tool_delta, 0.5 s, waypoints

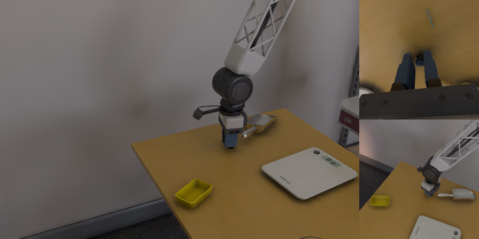R 147 677 1112, 0 100 0, -15 0 99, 18. Camera 704, -1 47 88, 100 1 0

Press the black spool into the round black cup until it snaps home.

R501488503
